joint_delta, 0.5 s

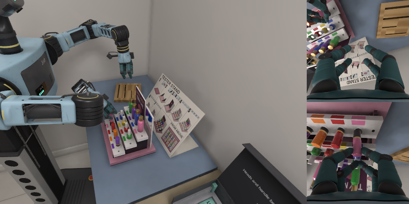R joints 87 0 -111 114 45 -85 14, 370 81 136, 57 8 -82, -29 95 -11, 14, tips 18 -17 130, 19 14 130, -19 6 130, -19 -4 130. L joints 101 59 -87 115 94 -94 -39, 453 220 308, 15 -1 -99, 10 100 0, 30, tips 19 23 131, 19 -23 131, -19 -23 131, -19 22 131. Torso joints 811. Base. Camera 490 -622 767, 11 78 -61, 99 -9 7

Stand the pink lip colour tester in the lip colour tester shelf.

R489499496493490514505486t500515494i500476488m500478487r500523485 L500500500500500500500499t500500500i500500500m500501500r500500500 B500500500
